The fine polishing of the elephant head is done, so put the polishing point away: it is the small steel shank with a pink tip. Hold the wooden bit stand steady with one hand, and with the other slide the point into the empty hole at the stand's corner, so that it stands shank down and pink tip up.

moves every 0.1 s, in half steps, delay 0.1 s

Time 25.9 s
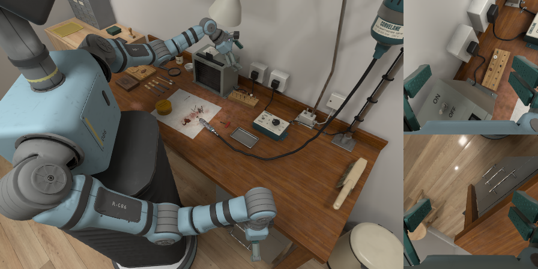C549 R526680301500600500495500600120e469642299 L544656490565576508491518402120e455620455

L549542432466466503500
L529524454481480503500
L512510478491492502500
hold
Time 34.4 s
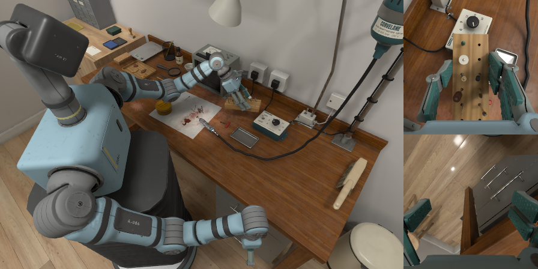C549 R526706306499600508501492600120e470667298 L542671437556579475458501409057e459656443

R500478579545530516500 L494480420498538499500
R499476582549534519500 L498492423498538499500
R499476582550538522500 L501504426498538499500
R498476576549538525500 L502514430498538499500
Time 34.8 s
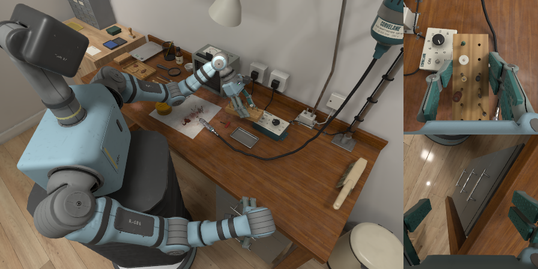C549 R527701323494591540526463589120e472665297 L541668420547579460435500424057e465656436

R498478568546536529500 L501518434498538499500
R502478563545536533462 L500518436500536500500
R504478555543536534500 L500518436500536500500
R506478547543536534500 L500518436500536500500
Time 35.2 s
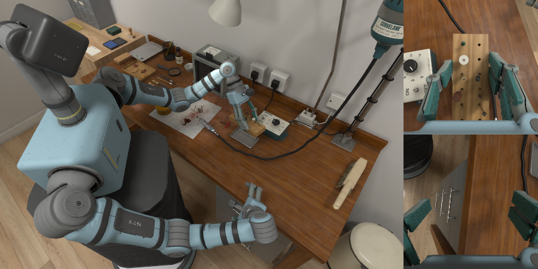C549 R527697338490571569558447562113e473665296 L541672406534579448416500445057e470656427

R510480540542536538500 L502518436500536500500
R514480535539536539500 L502518436500536500500
R518480527537534541500 L502518436500534500500
R519480522538532543500 L500518436500536500500
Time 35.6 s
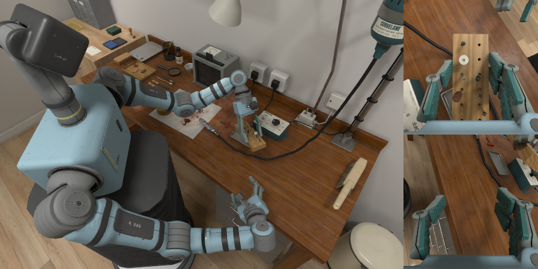C549 R530692346495546589584454529082e473665294 L542677391518578441404499471057e477652417

R525482515538530543500 L499516440501534498500
R527482509536530543500 L501516442501532498500
R528482503535528540500 L503514451500528500500
R527486499530524537500 L502510461502522501500
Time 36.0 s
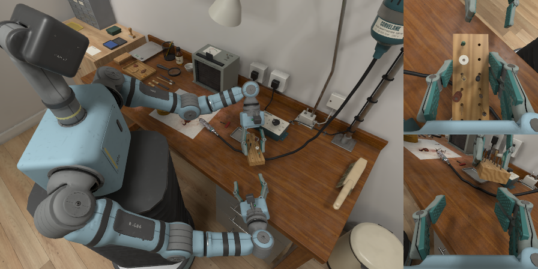C549 R535688349505520598598481499082e474664293 L542682378501578438400499497057e483645408

R519490499522518527500 L500506475502514499500
R511494499514512516500 L500502485501508498500
R506496500506506508500 L500500494
R502498499501502502500 L501500498500502500500
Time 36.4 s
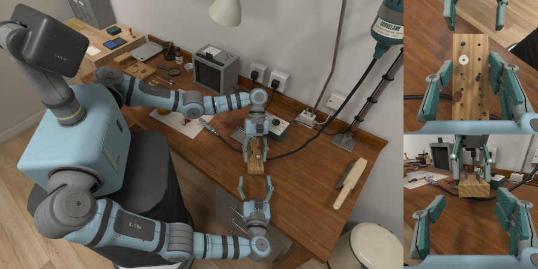C549 R539687349514506599599500486082e474664293 L542683373495579438400500507057e485641405

L500498500
hold
hold
R499500510 L499500502504500499500
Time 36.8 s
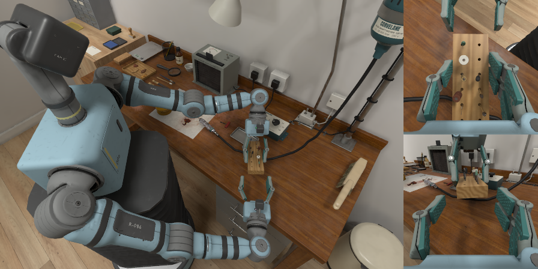C549 R539686349514506599599500486082e474664293 L542683373495579438400500508057e485640405

R501500521 L499498502508502500500
R503502534 L500496500513506499500
R505502543 L499494502516508500500
R506502541 L499494502515506500500
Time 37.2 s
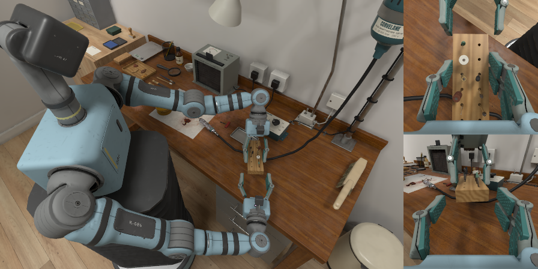C549 R540687355514506599599500486082e475662297 L542683373494583444401499511057e486637403

R505500535 L500496500511506499500
R502502523 L500498500506504500500
R500500515
hold
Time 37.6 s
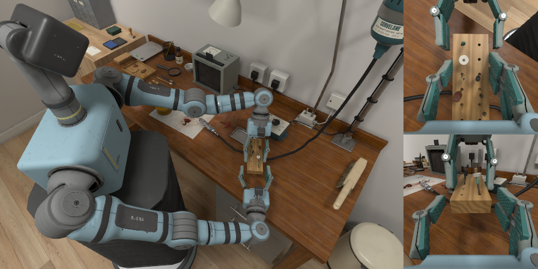C549 R540687361514506599599500486082e477660301 L542682373492587451401499514057e487635402

hold
hold
R500500500500500500466
hold
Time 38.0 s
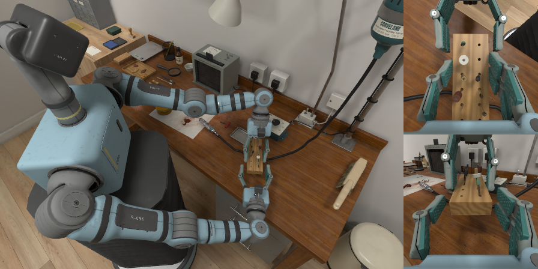C549 R541687362514506599599500486081e477660301 L542682373492586450401499514057e487635402

hold
hold
hold
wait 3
L500498500500500500522
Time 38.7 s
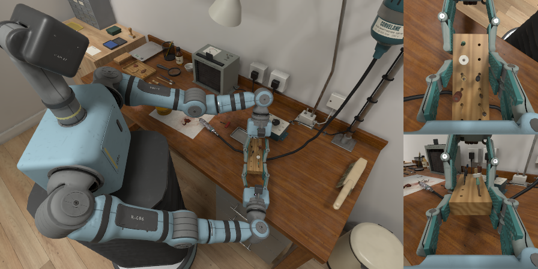C549 R541687362514506599599500486057e477660301 L542682373492586450401499514057e487635402

hold
hold
hold
hold
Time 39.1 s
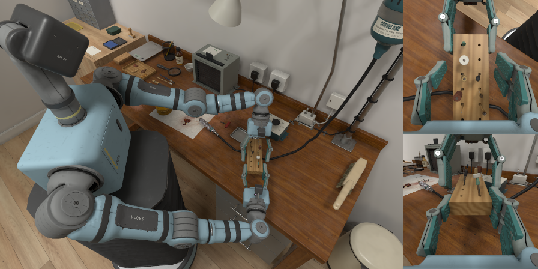C549 R541687362514507599599500486057e477660301 L542682373492586450401499514080e487635402

hold
L499496502
L498488506496498501500
L501476513492500500500
L502466523487502501500
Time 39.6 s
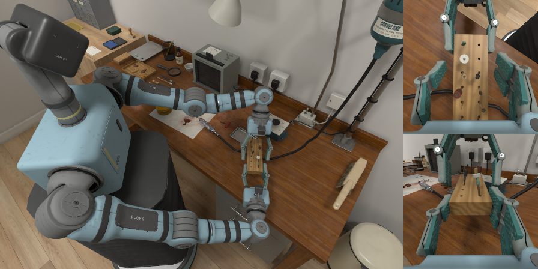C549 R541687362514507599599500486057e477660301 L543680375492585448401499514080e487634403

L502460538486504496500
L500462554484510490500
L496476569485518479500
L494492583490526468500
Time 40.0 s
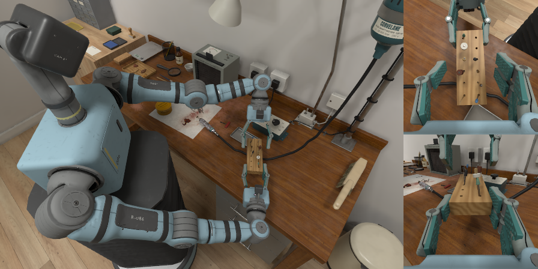C549 R541687362514507599599500486057e477660301 L543672386494579439403509521080e487633413

L487506594496532462500
L480514600499534458500
L473518601504536455500
L468518597509536457500
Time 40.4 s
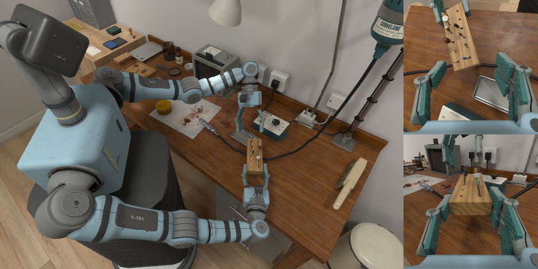C549 R541687362514507599599500486057e477660301 L539674407504579439419538543080e480641427

L462518597511536459500
L458516594514538462500
L456516594516540463500
L450516594518542463500
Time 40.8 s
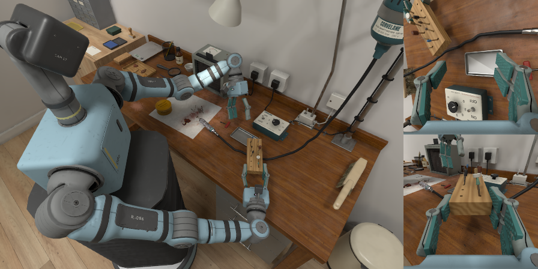C549 R541687362514507599599500486057e477660301 L531678428512582444449554567080e470647440

L447516591521542466500
L445516589523544469500
L441518588525548469500
L441516584526550472500
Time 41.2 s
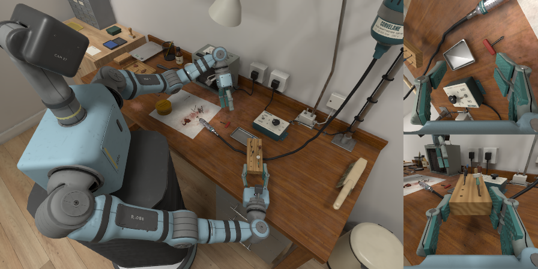C549 R541687362514507599599500486057e477660301 L519681448517587453489549586080e456648453

L439516581528552474460
L440516577527554476460
L439516575527556478460
L443514568526554480464
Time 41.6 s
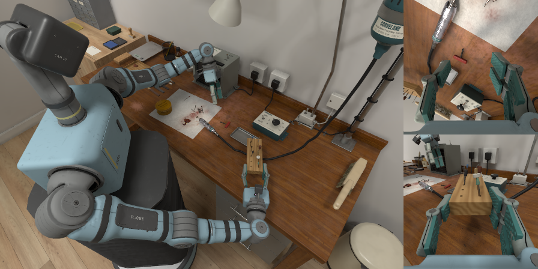C549 R541687362514507599599500486057e477660301 L506685466518591464534529590047e443645462

L444514564527558482500
L447512558526558486500
L449512553524558488500
L452514549523560490500
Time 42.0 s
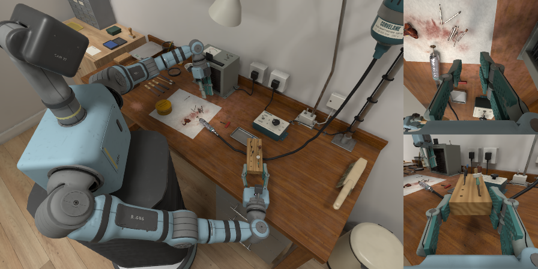C549 R541687362514507599599500486057e477660301 L495688479516595474572507570030e431640468

L455514546525560492500
L456512542522562494500
L460510535520562495500
L463512531519562497500
